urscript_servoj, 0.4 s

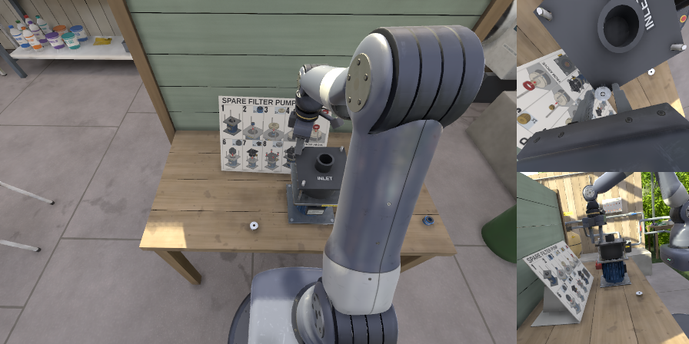R joints -5 33 84 1 63 110, 515 47 256, -1 1 -100, -97 26 1, 36. Torso joints 503. Base. Camera 14 156 799, 59 2 -81, 4 -100 0
servoj([-0.0950, 0.5787, 1.4676, 0.0137, 1.1042, 1.9230])
rq_move(172)
set_torso([0.503])
set_base([0.000, 0.000, 0.0000])

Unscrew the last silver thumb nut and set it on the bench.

servoj([-0.0931, 0.5784, 1.4682, 0.0173, 1.1019, 2.7475])
set_base([0.000, 0.000, -0.0002])
